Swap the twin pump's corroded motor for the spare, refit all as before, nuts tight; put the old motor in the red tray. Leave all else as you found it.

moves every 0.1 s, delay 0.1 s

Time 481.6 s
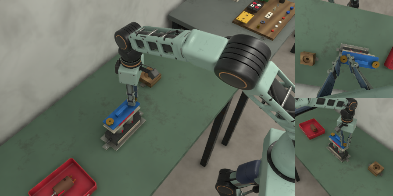C552 R489710412500600500478500402026e551610358

hold
R500501499500486499500
R500501500500462499500
R500501500500446500500
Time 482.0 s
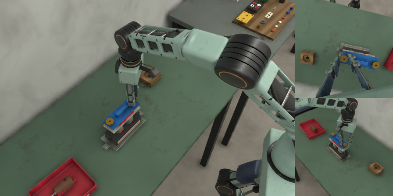C552 R489710412500600500486500401033e552610358

R501500500500442500500
R501500500500441500500
R500500500500440500500
R500500500499441500500
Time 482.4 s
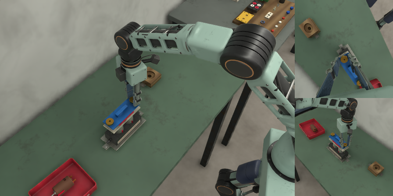C552 R489710412500600501565500424033e555608364

R500500500499441499500
R500500500500440500500
R500500499500441500500
R500500500500442500500
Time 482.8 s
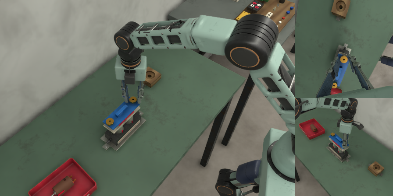C552 R489710412500600500600500505033e558606369

R499500500499441500500
R500500500499441499500
R500500500500441500500
R500501500500442500500
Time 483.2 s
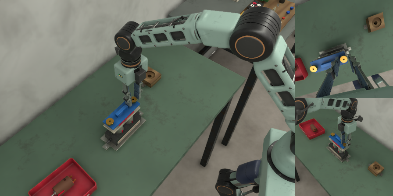C552 R489710412500600500559500581033e561606375

R500500500500441500500
R500500500499441500500
R500500499499440500500
R500500500500441500500
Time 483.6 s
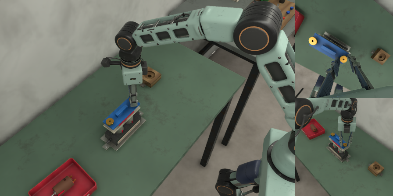C552 R489710412500600500474500597033e564606381

R500500500500441500500
R500501500500441500500
R500500500500441500500
R500500499500442500500
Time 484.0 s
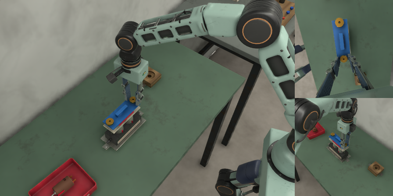C552 R489710412500600500408500540033e566607386

R500500500500442500500
R500501500500440500500
R500500500500440500500
R500500500500455500485
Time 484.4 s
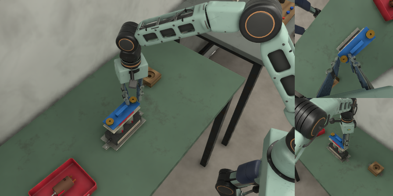C552 R489710412500600500412500453033e569608392

R500500500500479500500
hold
hold
hold
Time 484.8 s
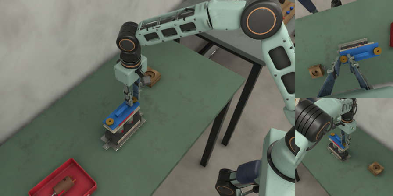C552 R489710412500600501438500421026e570609395

hold
R500500500500513500490
R500500500500537500500
R500500500500554500500
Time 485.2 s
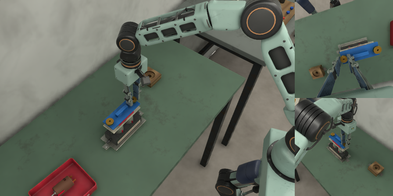C552 R489710412500600501432500427025e570609394

R500500500500558500500
R500500500500559500500
R500500500500559500500
R500500500500558500500
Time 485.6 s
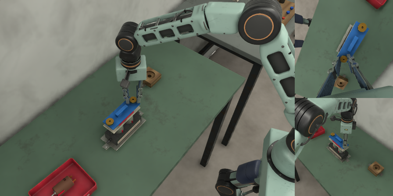C552 R489710412500600500400500503025e567607388

R500500500500559500500
R500500500500559500500
R500500501501559500500
R500500501501559500500
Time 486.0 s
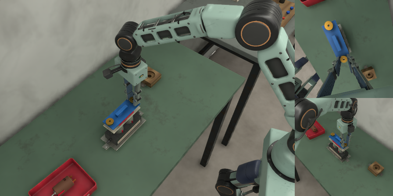C552 R489710412500600500440500580025e564606383

R500500501501560500500
R500500501501559500500
R500500501501559500500
R500500501501559500500
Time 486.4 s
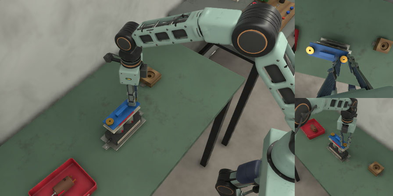C552 R489710412500600500525501597025e562606377

R500500501501559500500
R500500501501559500500
R500499501501560499500
R500499501501560499500
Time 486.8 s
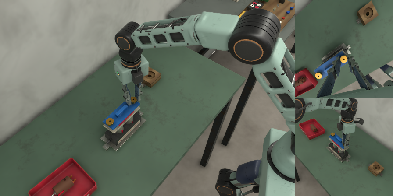C552 R489710412500600499591501542025e559606372

R500499501501558499500
R500499501501558499500
R500499501501559499500
R500499501501559499500
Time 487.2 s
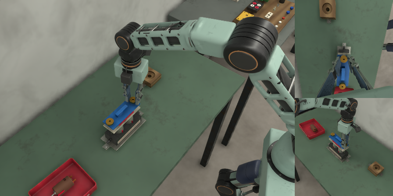C552 R489710412499600500589500454025e556607366

R500499501501559499500
R500499501500559500500
R500499501500559500500
R500499501500546500500
